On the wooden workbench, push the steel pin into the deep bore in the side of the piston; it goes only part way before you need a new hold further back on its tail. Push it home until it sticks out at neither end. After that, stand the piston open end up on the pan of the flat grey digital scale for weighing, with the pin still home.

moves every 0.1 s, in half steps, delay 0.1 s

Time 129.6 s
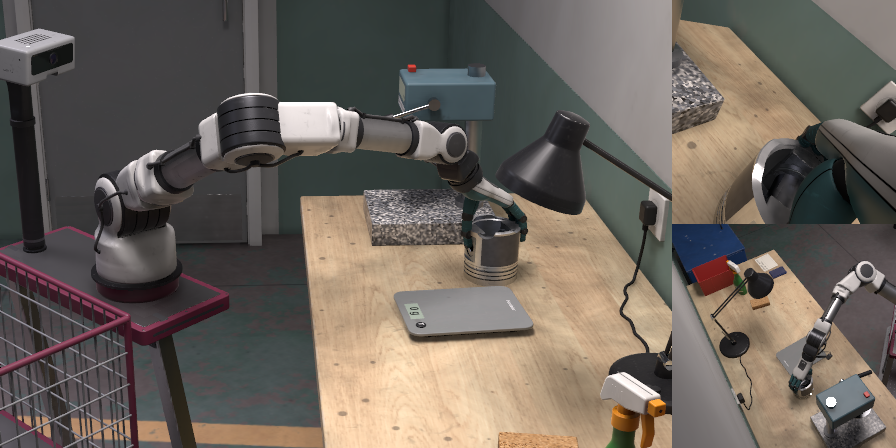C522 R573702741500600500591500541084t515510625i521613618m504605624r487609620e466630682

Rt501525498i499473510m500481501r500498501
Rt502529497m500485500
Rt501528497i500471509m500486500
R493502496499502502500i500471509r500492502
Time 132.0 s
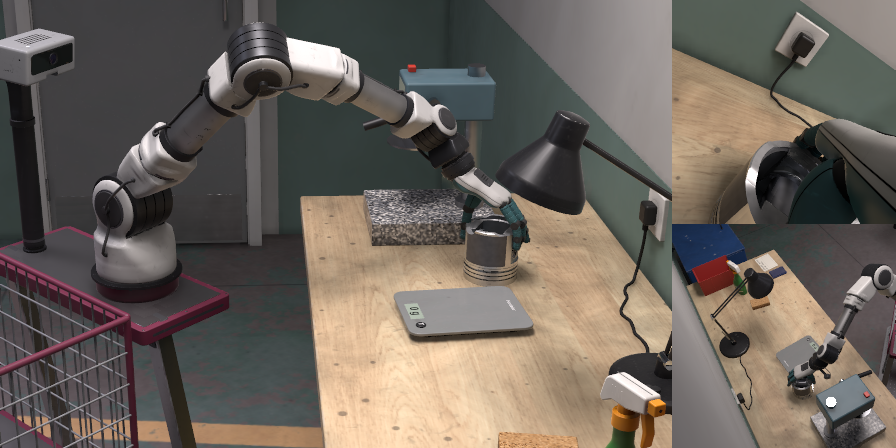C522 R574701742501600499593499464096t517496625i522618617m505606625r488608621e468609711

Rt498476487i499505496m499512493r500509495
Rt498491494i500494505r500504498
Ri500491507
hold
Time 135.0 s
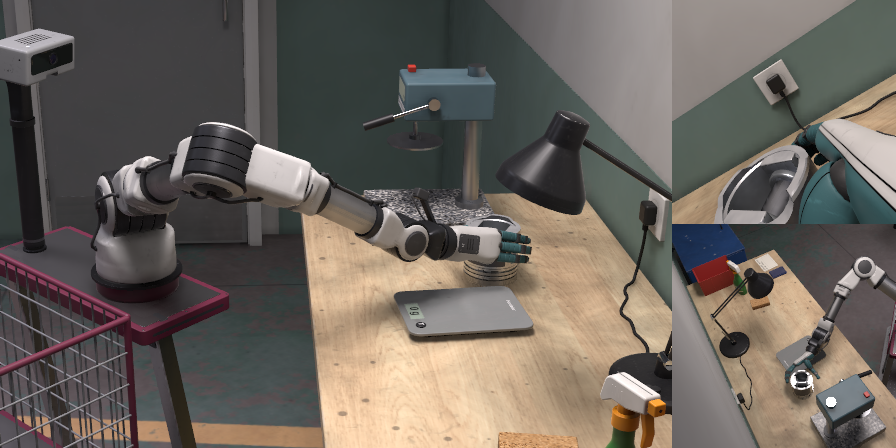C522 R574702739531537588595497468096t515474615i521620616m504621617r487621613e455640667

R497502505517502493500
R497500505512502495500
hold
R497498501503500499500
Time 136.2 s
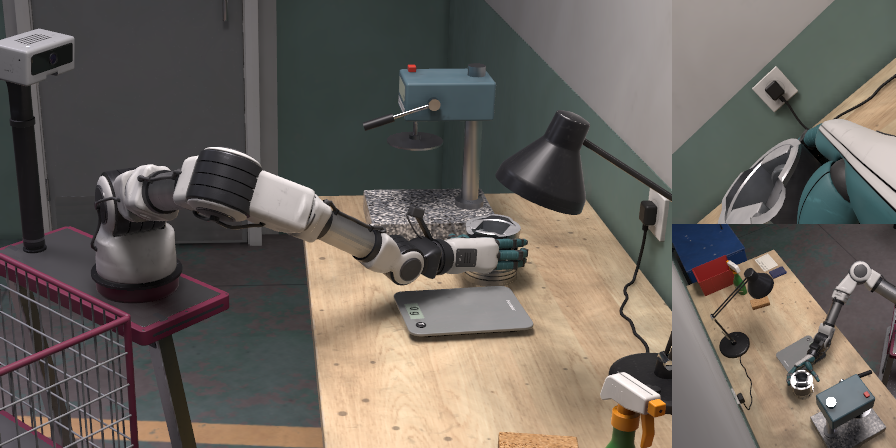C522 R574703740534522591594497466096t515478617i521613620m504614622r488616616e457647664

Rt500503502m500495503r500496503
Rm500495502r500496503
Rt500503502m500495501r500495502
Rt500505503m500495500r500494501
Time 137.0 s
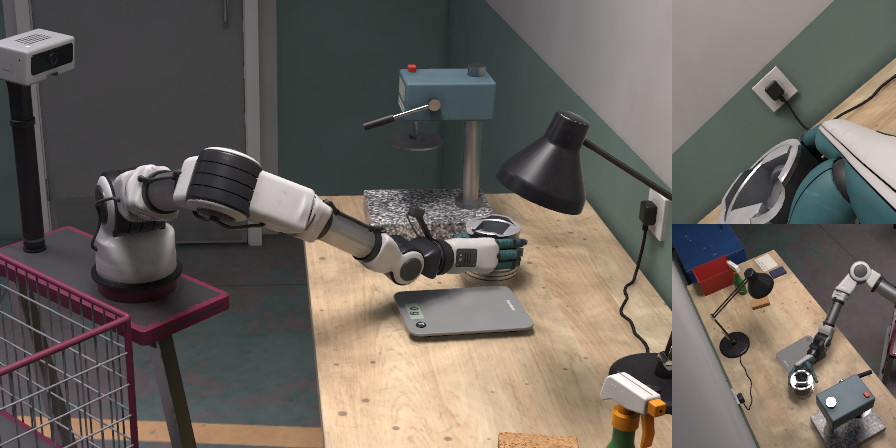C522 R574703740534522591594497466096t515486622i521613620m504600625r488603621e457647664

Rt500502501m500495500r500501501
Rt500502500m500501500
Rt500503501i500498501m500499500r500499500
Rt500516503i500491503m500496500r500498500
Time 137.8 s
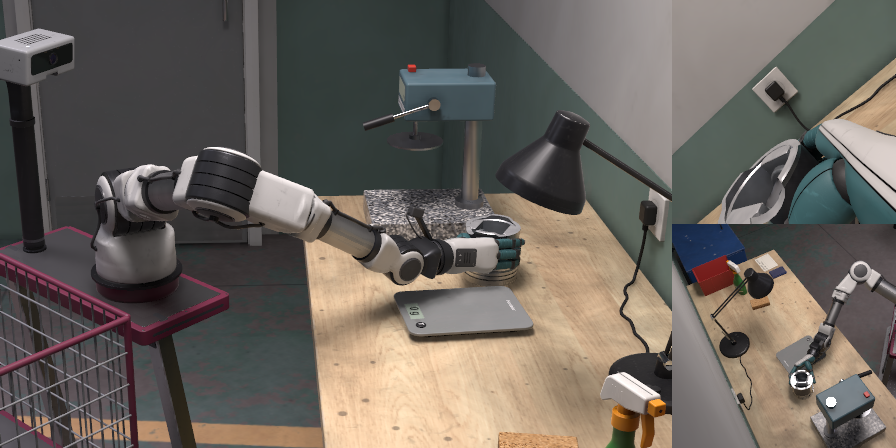C522 R574703740534522591594497466089t515497625i521609622m505594625r487603622e457647664

Rr500492501
Rt501531501r501491502
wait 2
R499494502
R498490504
R496486503
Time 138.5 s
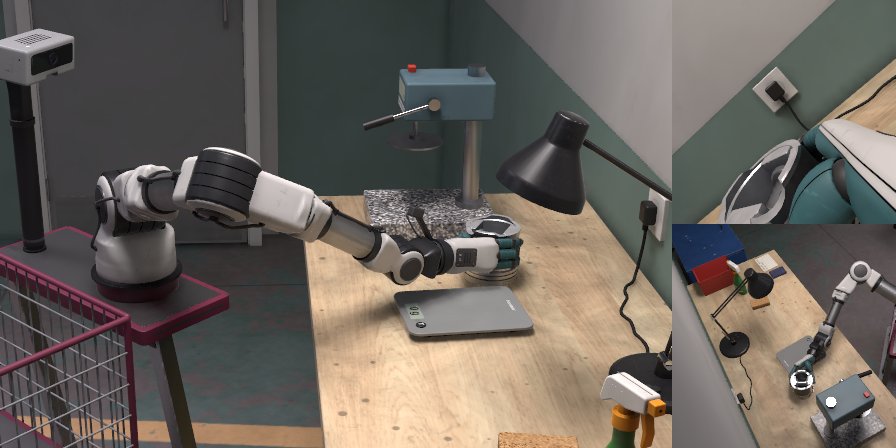C522 R574703740534522591594497466085t515499626i520606622m504592625r487602622e457647664

R496482503i501486504r501492501
R497480501e496500498
R497476501e495500497
R497476496
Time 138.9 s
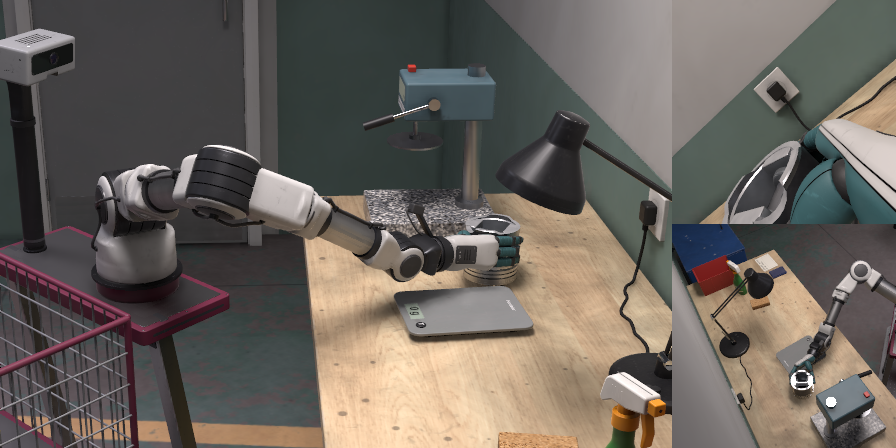C522 R574702741534522591594498466085t511499625i520607622m503592625r487603622e456646664

R496476498t507531501i502485504r500492501
R497474496
R496476498t510531501m501493500r499494501
R497480496
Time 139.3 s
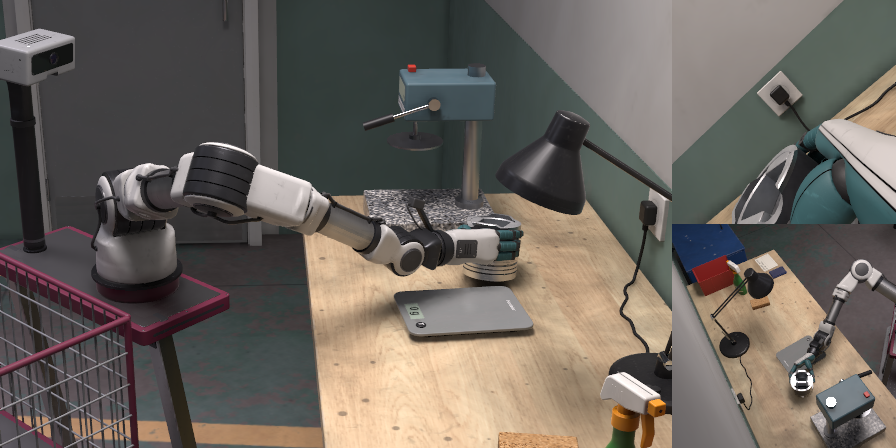C522 R574698740534521592594498466083t512501626i520604623m502593625r487599622e455645664

R496484498
hold
Ri500488503m503491500r500494501
hold
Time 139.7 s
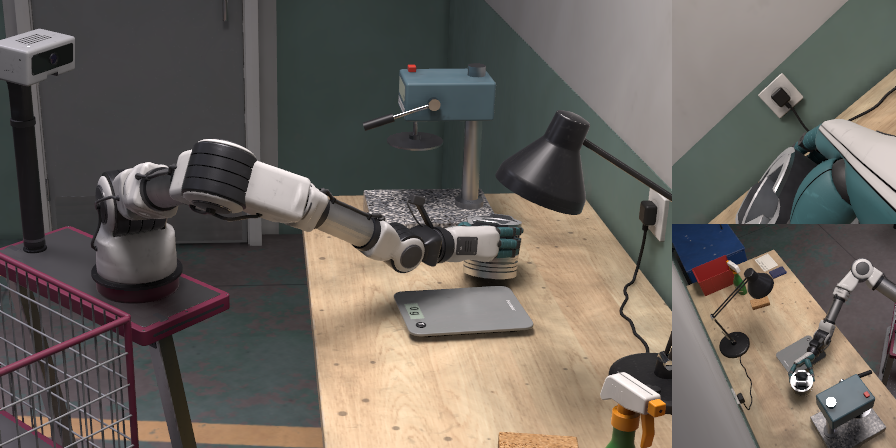C522 R574697740534522591594498466083t512501626i520605623m501593626r487599622e455644664

hold
R497486501t509530501r500494501
R497484501
R496482500
R496482498
R496480498
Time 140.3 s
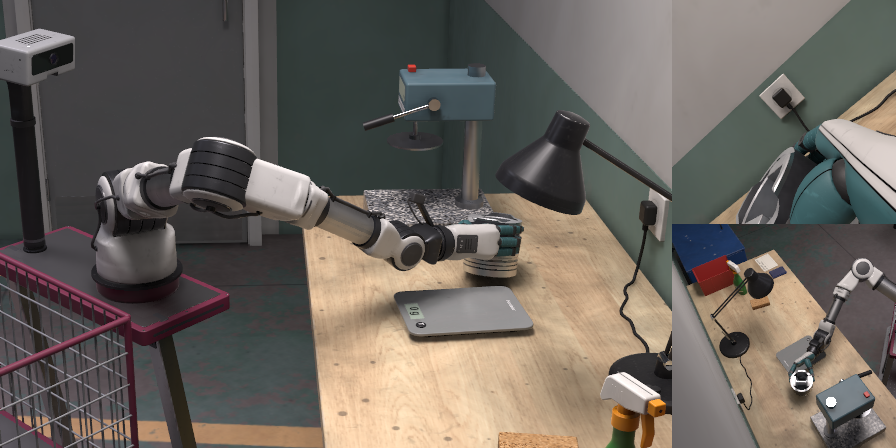C522 R574696740534522591594498466083t512501626i520605623m501594626r486599622e455643664

R496478498
R496478500
R497478501
R497480501
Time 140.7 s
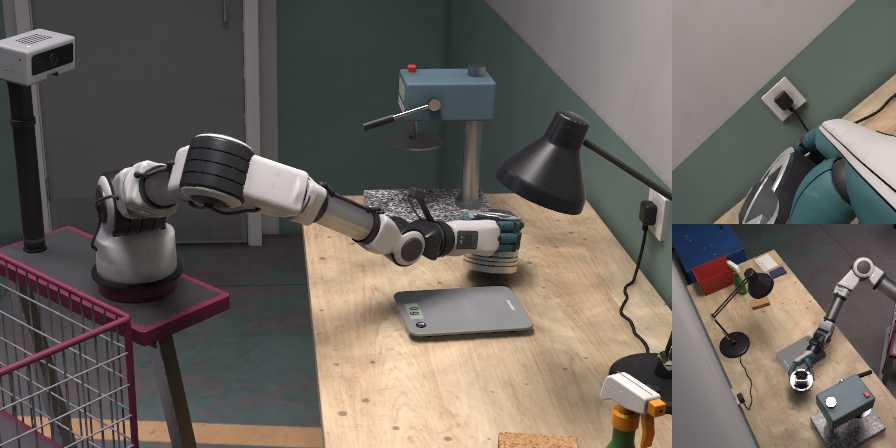C522 R574694740534522591594498465083t513501626i520605623m501594626r486599622e454642665

R496482498t509529501i499488503m505490500r499494501e498508495
hold
hold
hold
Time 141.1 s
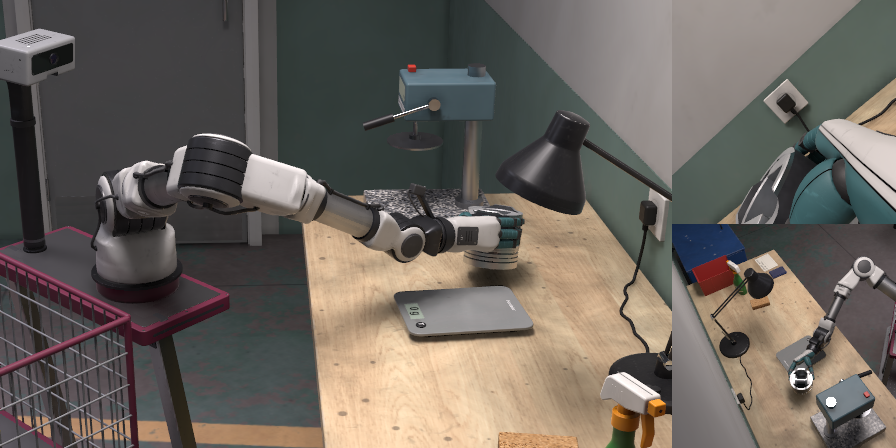C522 R574693740534522591594497466084t514501626i520605623m501593626r486598622e453642664

hold
hold
R496488500t506529501i500489503
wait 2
R496490500
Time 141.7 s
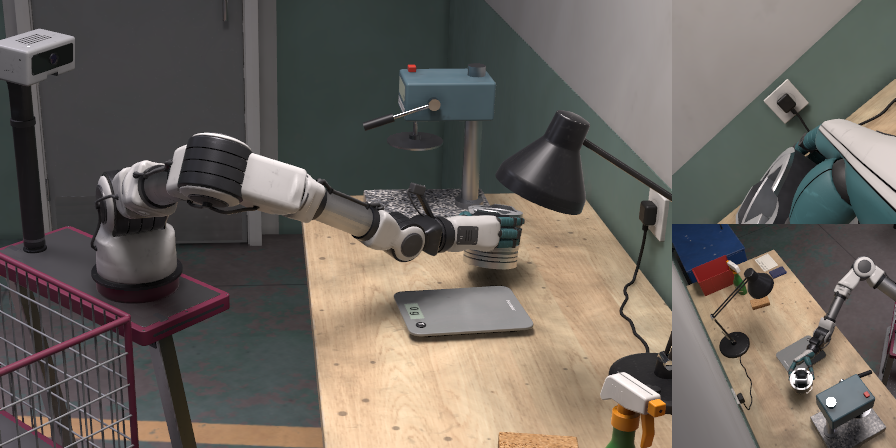C522 R574692740534522591594497466084t513501626i520606623m501593626r486599622e453642664

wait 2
R495488493
R491486486
R488482475
R487480470
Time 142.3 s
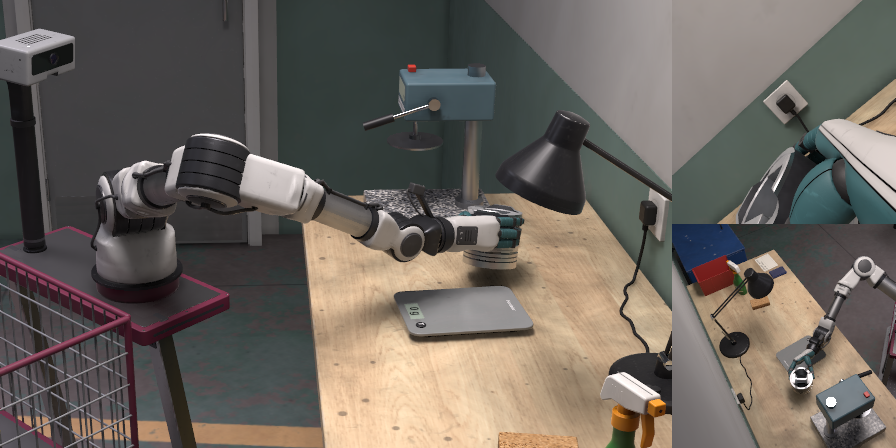C522 R573692739534522591594498466084t513501626i520606623m501593626r486599622e452642664

R484480462e470530470
R482482454t505529501i499489503m506490500e464538465
R479482446
R476484439
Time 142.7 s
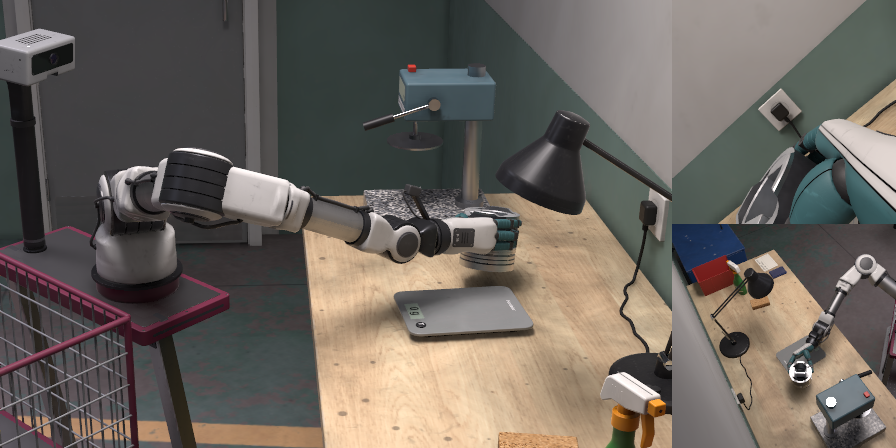C522 R571690731534522591594498466084t513500626i520606623m501593626r486599622e445646658

R473488436
R475490437
R477492438
R477492438
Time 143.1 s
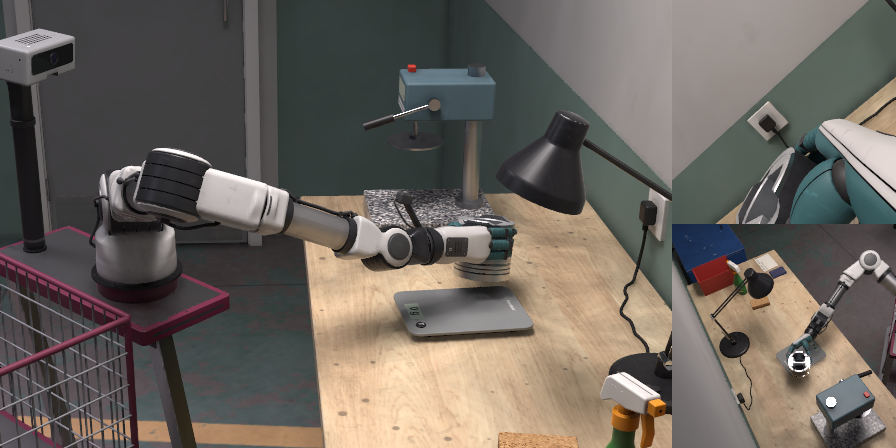C522 R566689717534522591594497465084t512500626i519606623m501593626r486599622e437642656

R477492442
R480492448
R484496457
R486498467
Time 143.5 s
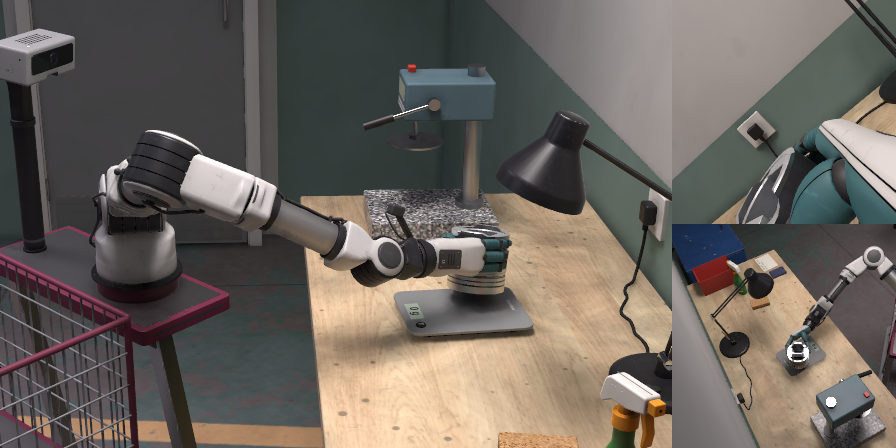C522 R562690706534522591594497465084t512500626i519606623m501593626r486599622e434639657

R489500478t507529501i498490502m507490500
R491500484
R494500490
R496500495
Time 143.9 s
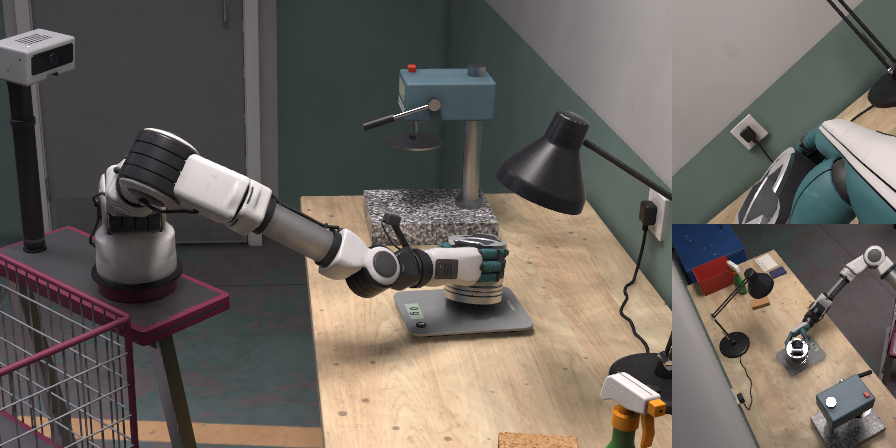C522 R561692701534522591594497466084t512500626i519605623m501594626r486599622e432638657

R494500494
R492500489
R491500486
R493502487
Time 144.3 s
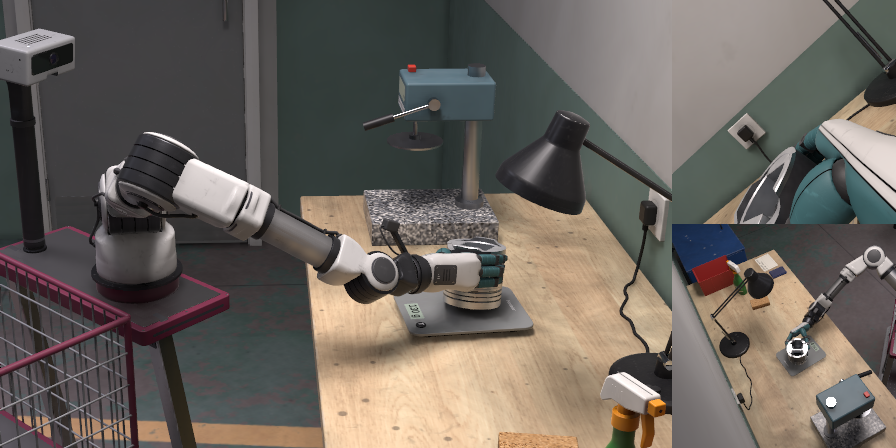C522 R560694699534522591594497466084t514501626i518605623m502594626r486599622e432640656

R492504489
R494504490
R494504494
R495506497t502529501i501491503r498494501
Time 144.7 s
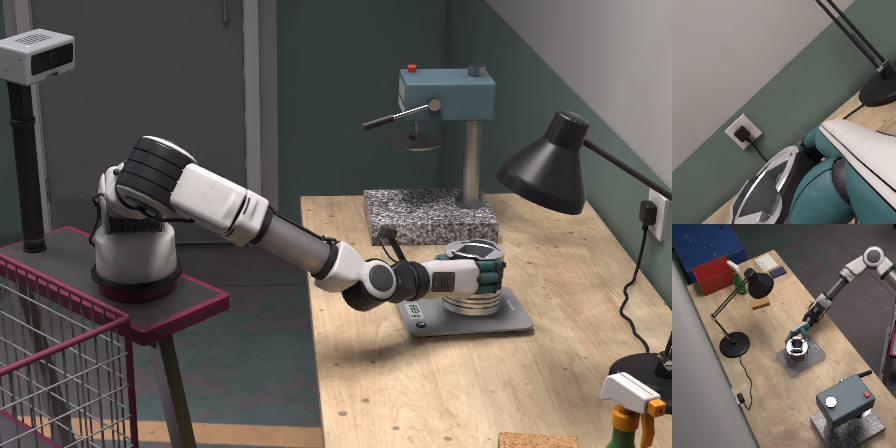C522 R559696697534521591594497465084t516501626i518605622m504594626r486599622e432642655

R496506500
R497504501t500528501m503490500
hold
hold
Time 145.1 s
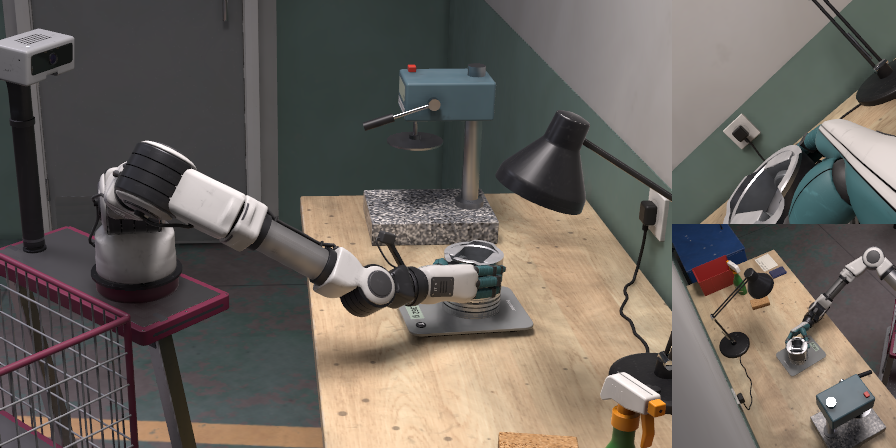C522 R559697696535521592594497465085t516500626i518606622m505594626r487599622e432643655

R496492498500500500500t499529501i502490503m502491500
hold
hold
hold
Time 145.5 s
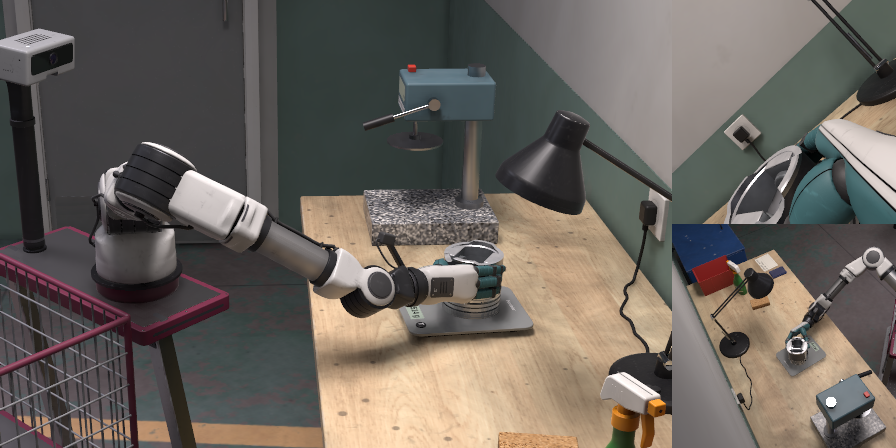C522 R559697696534520592594497465085t515500626i518606622m505593626r487599622e432643654

R496490498500500500500
Rt499529501i503490503m502491500
hold
hold
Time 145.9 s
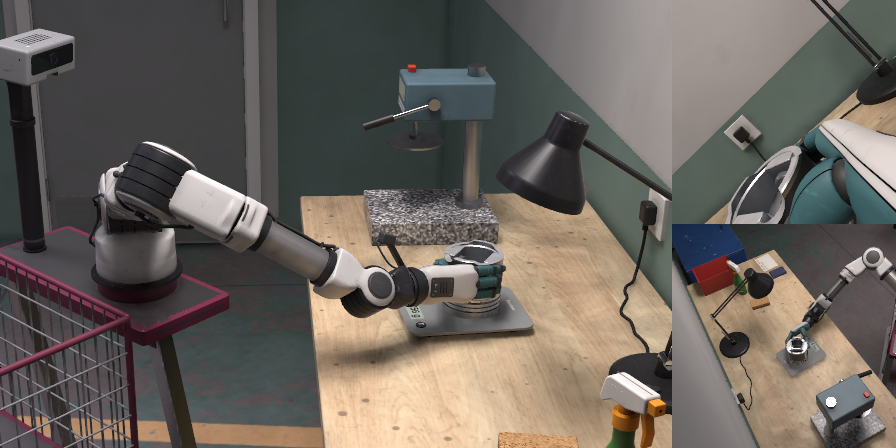C522 R559696696534519592594497466085t514500626i518606622m504594626r486600622e432643654

Rt501527501i502491503m502491500
R497498501t500513501i501496501m501496500r499497501
Rt501500500i499500500m500501500r500501500
Rt500498500i500502499m500503500r500502500
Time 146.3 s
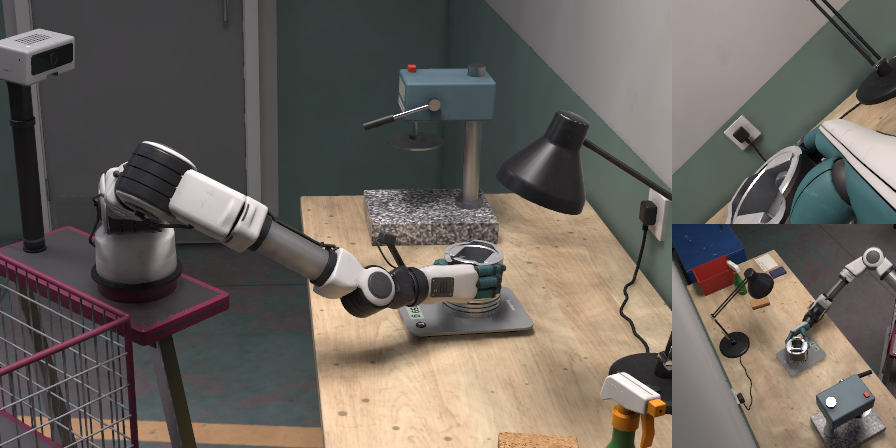C522 R559696696534519592594497465085t513500626i519607622m504593626r486600622e432643654

Rt500496499i500505497m500505500r500503500
Rt500490496i501510494m501516497r500510497
Rt501488495i502511494m501518496r501510496
Rt502487494i502505498m501513497r501507497
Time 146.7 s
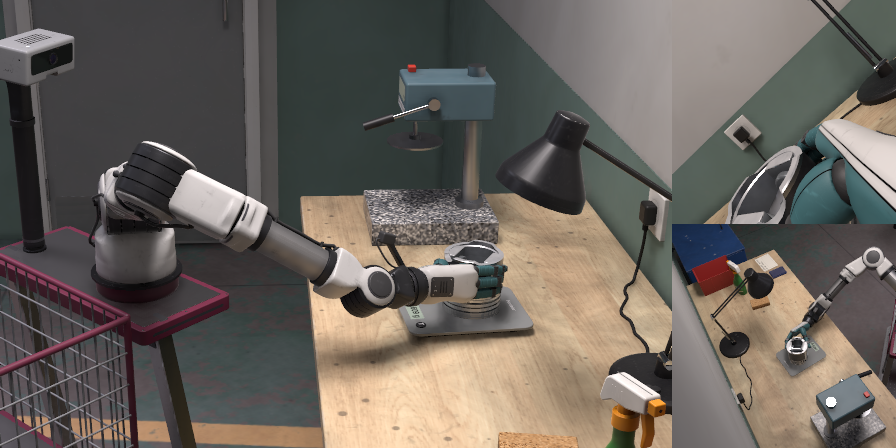C522 R559696696534520592594497466096t513493624i518612619m504600626r486604622e432643655

Rt503493498i502498503m500503499
Rt501498500i501493505
Ri501493505
Rm500499500
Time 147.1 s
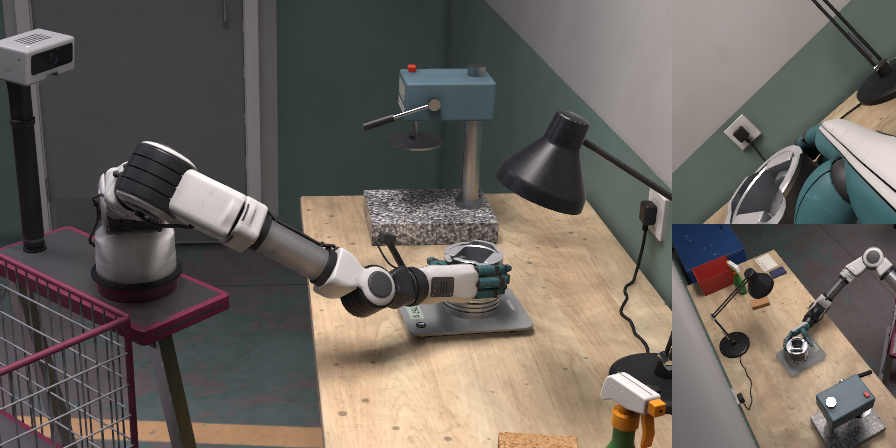C522 R559697696534520592594497466096t516482621i521615619m504612623r487611619e432643655

hold
R498498499498504499500i500497501
R499502497497512501500
R497504494496520503500i499497501
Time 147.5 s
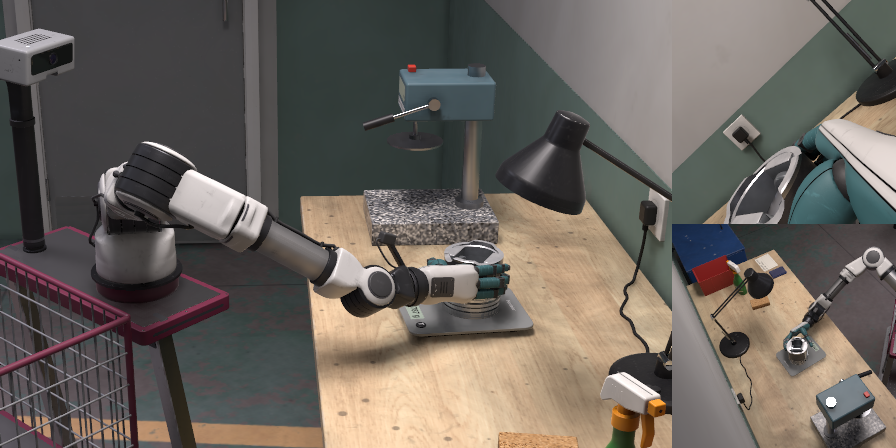C522 R559697696535520591593497464096t515483621i521612621m504611623r487611619e431643654

R493506492496528503500i500499500
R490502493495528502500i500501500e450562466
R488502496496524503500
R491502500496520503500
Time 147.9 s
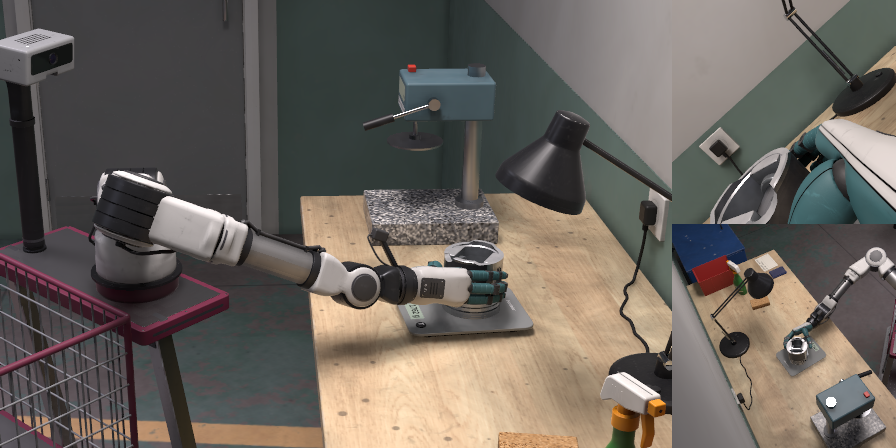C522 R559698694551524583586497448096t515483621i521609622m504611623r487611619e422653648

R490504497496522503500t500506502i500493503m500495502r500495503
R490504497495528504500e541390563
R486506497495532504500t500505502m500495502r500495502e545400568
R484506500495534504500m500496501r500496500e548412571
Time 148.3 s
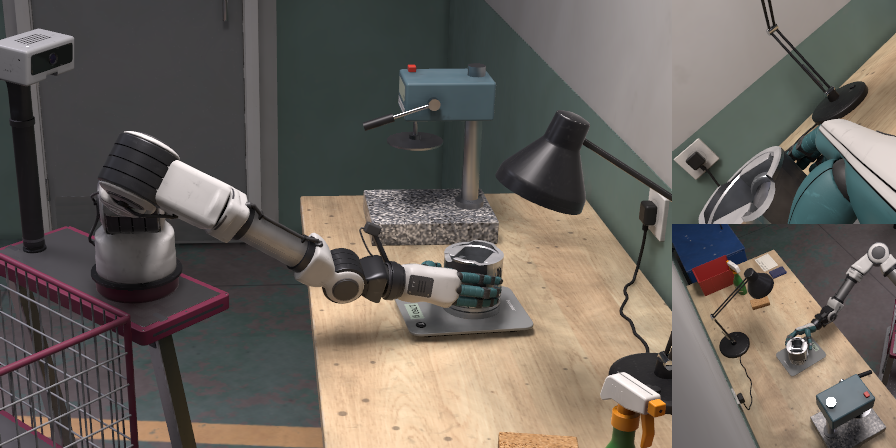C522 R558700693565528571574498433096t515488622i521605625m504607625r487607622e429631660

R484506500495532504500e544432562
R487504502495526504500t500502501r500499500
R491502500496516503500i500497501m500499500
R496498500i500499500
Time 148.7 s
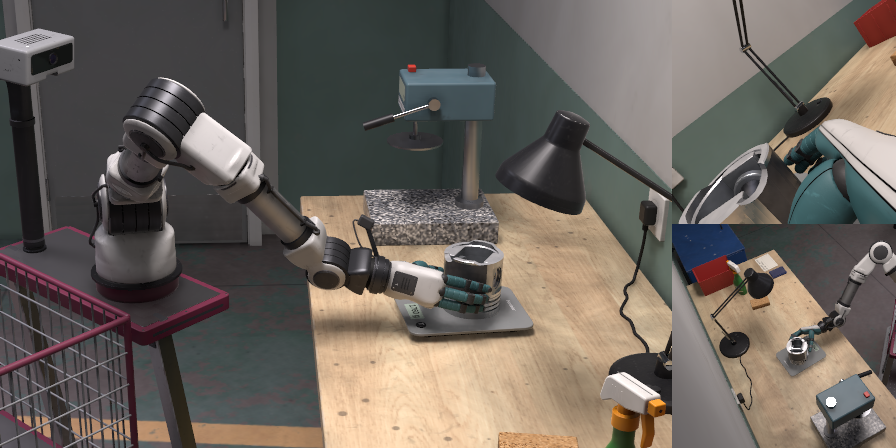C522 R556702692576532556560497420096t515489623i521604625m504604625r487604621e435621669

R497496501500502500500i500501500
Ri500502499
hold
R498496499
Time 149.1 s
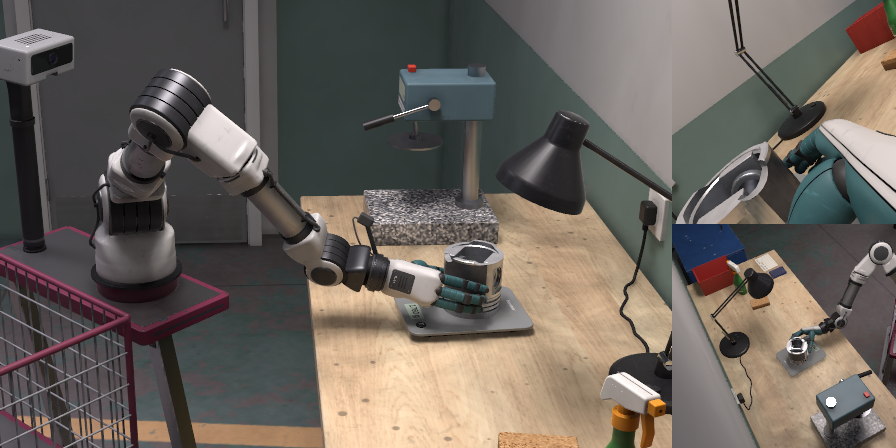C522 R555702693578532553557497418096t516490624i521601626m504603625r487605622e436619671

R501496498
R504498497
R505498496
R502496496
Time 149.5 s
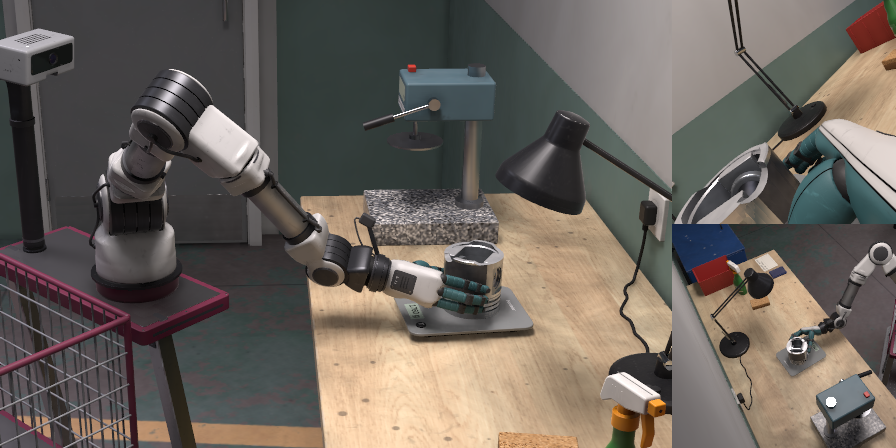C522 R556703692578532553557497418096t516490624i521599626m504603625r487605622e437620671

R501494498
R501496498
Rt500501500
hold
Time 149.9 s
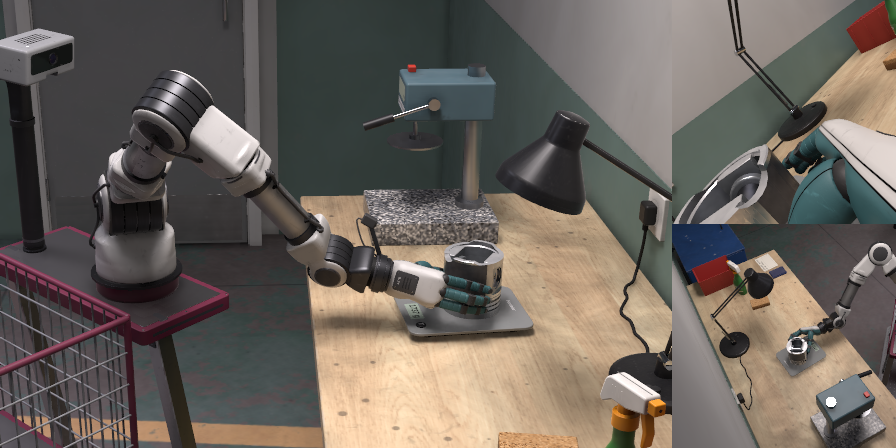C522 R557703692578532554557497418096t515489623i521599626m504603625r487605622e437620671

hold
R501494498
Rt500503501
R502494496t500503501
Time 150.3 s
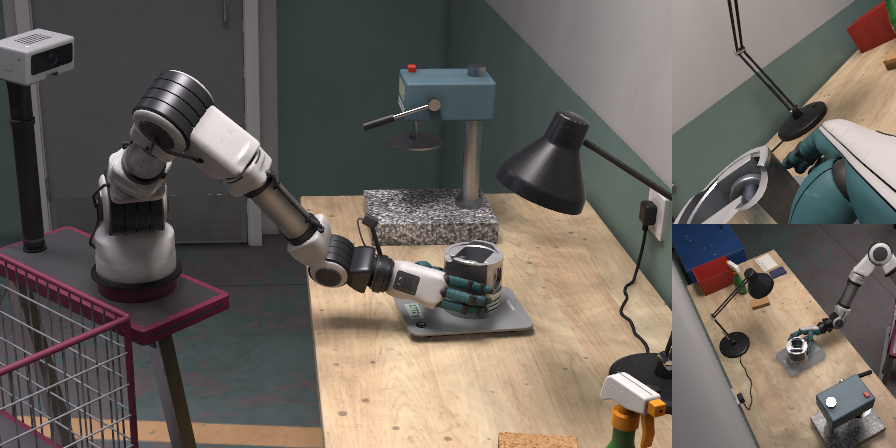C522 R558702691578532554557497418096t515488623i521599626m504603625r487605622e437620671

Rt500504501
R501496498
hold
Rt501503501
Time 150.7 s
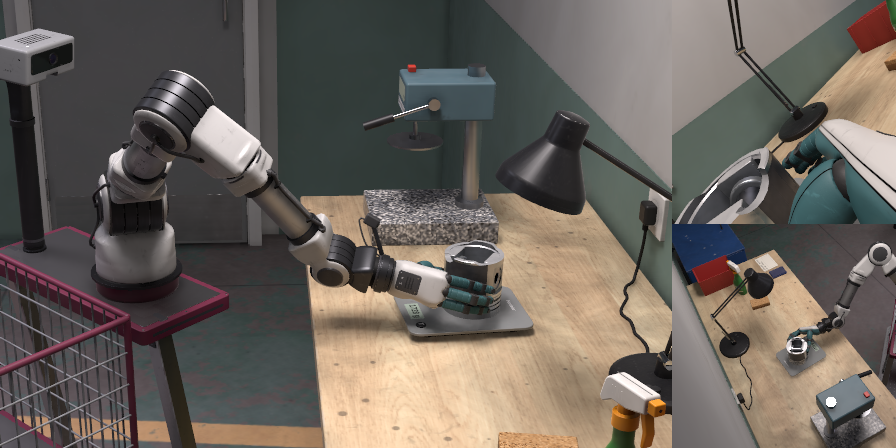C522 R558702691578532554557497418096t514490623i521599626m504603625r487604622e437620671

hold
R496496500t501500499i500508497m500505499r500504499
R492496502t501490495i500519491m500516492r500513493
R485494503t500480486i500527484m500524485r500522486e491502495
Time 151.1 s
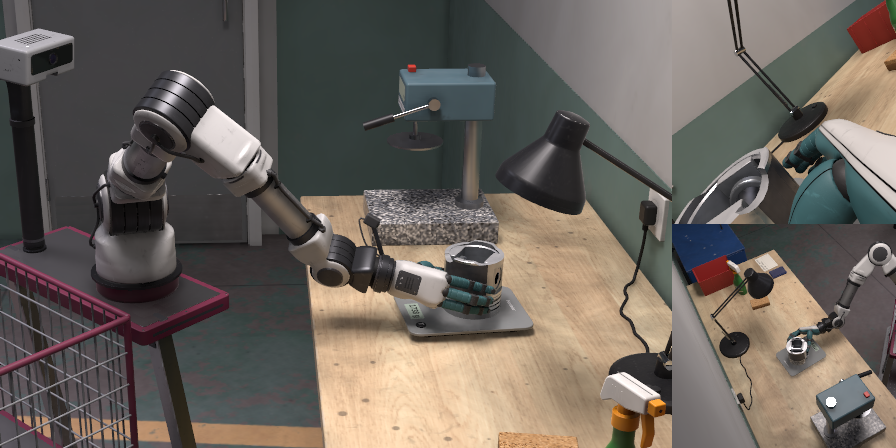C522 R558702691578532554557497418096t515490623i521601626m504606625r487607621e437620671

R479492498t500476483i500524485
R474488488499498502500t499483487i500514488
R465482481498498504500t500490492i500507493m500506495r500507494
R459470475497496505500t501497497
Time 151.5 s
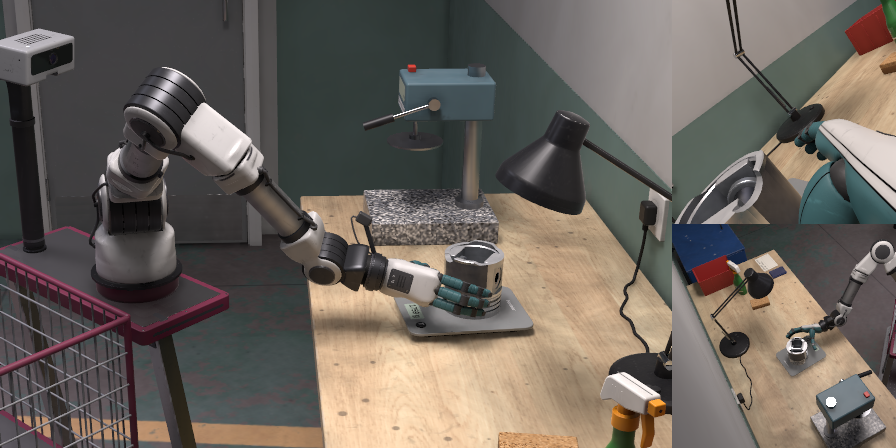C522 R554701690577533554558497419096t514465607i521627610m504628611r487627608e434619671

R460450474494494511500e446450532
R462434473491492513500e441438546
R463426476490490515500
R463426476490490515500
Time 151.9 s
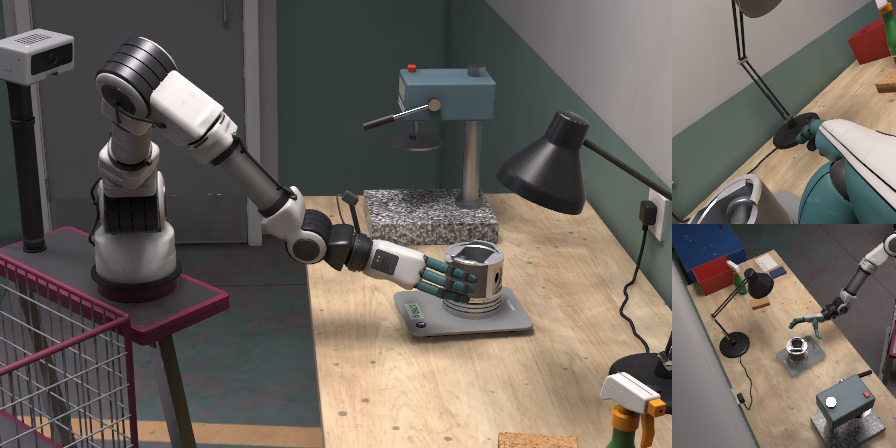C522 R546691685572542555562498421096t515464606i521629607m504631608r487631604e423609677

R470438479491492513500
R479452484495494509500
R488474493498496504500
hold
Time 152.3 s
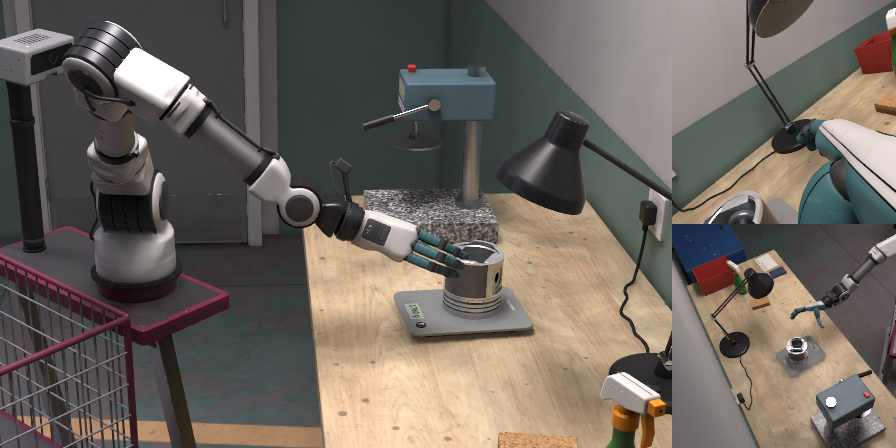C522 R540680681565550557566500425096t515464606i521630607m504631608r487631604e409603681

R497496501500500500500
hold
hold
hold
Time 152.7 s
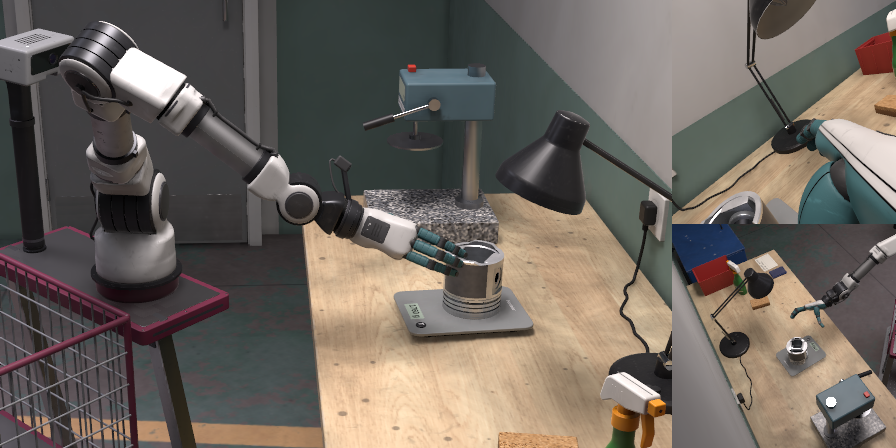C522 R540680681565551557566499425096t515464606i521630607m504631608r487631604e408603681

hold
hold
hold
hold
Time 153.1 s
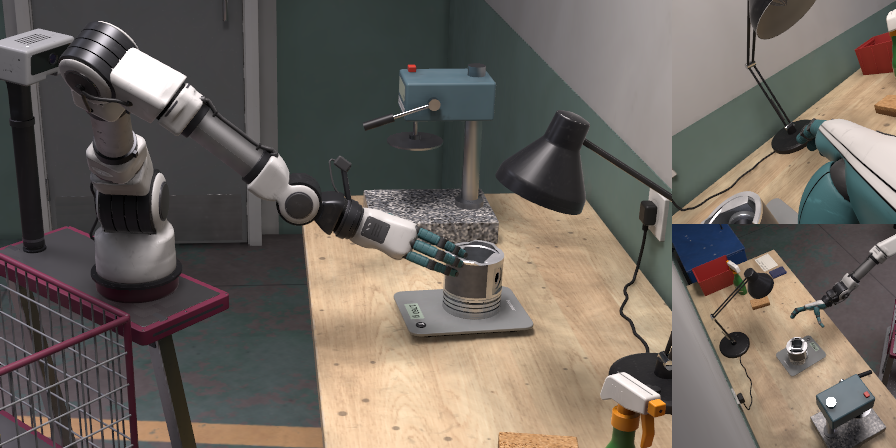C522 R540680681565551557566499425096t515464606i521630607m504631608r487631604e408604681

hold
hold
hold
hold
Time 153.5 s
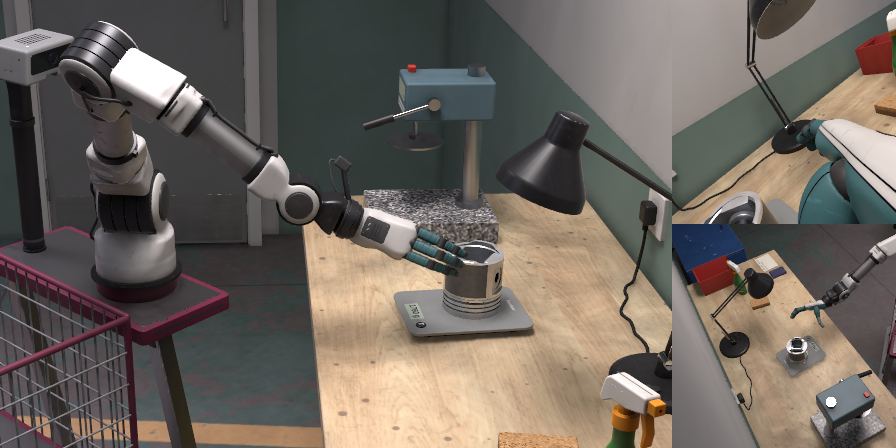C522 R540680681565551557566499425096t515464606i521630607m504631608r487631604e408604681

done
